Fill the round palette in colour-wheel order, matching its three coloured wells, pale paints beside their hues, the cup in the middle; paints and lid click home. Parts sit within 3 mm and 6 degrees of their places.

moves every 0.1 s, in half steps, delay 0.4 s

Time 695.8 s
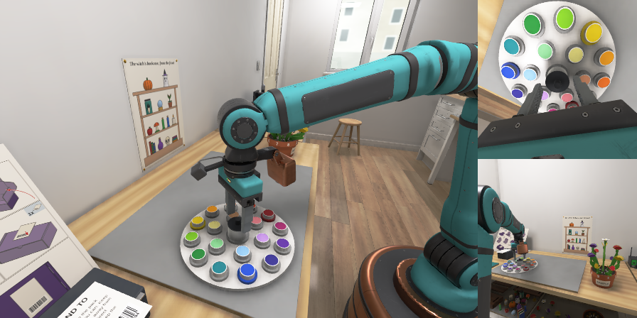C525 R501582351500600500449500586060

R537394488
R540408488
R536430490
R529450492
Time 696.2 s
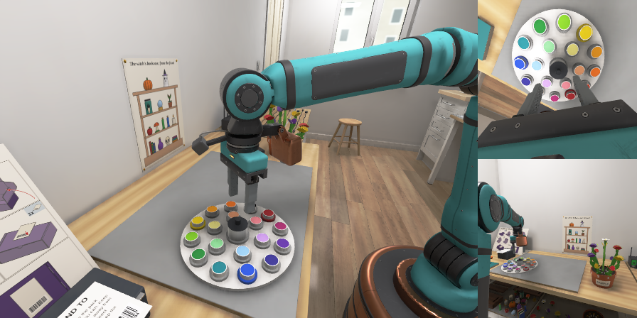C525 R503567351500600500449500586060

R517472495
hold
hold
hold
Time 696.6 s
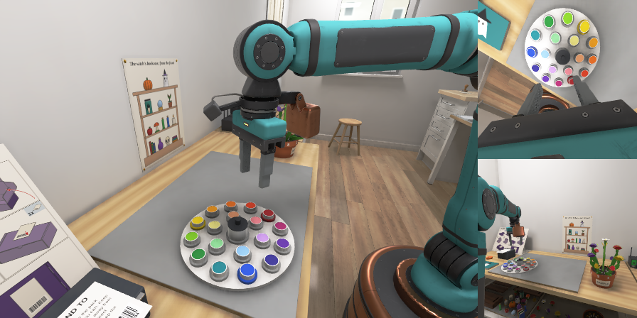C525 R509552349499600500449500586060

hold
hold
hold
hold
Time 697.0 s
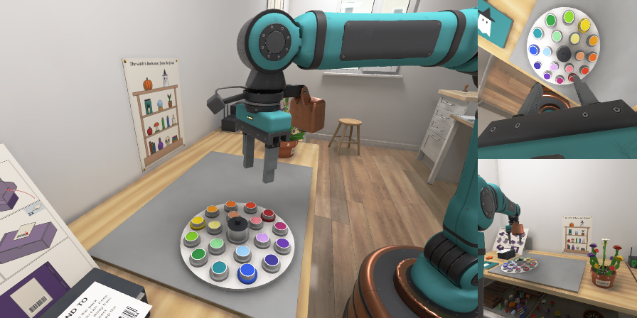C525 R510550348500600500449500586060

hold
hold
hold
hold
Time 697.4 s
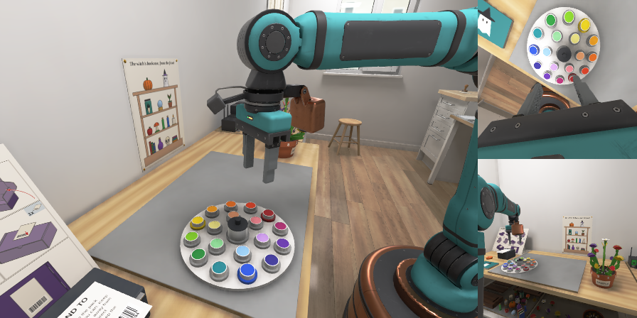C525 R510550348500600500449500586060

hold
hold
hold
hold
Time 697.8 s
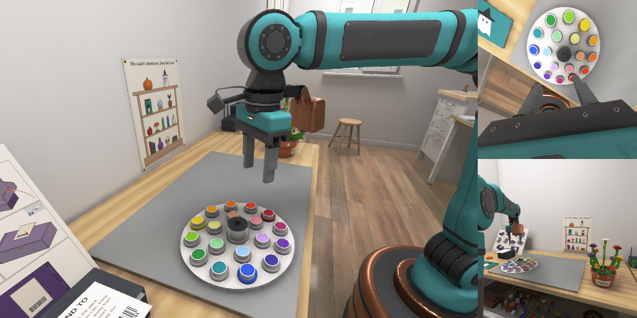C525 R510550348500600500449500586060

done
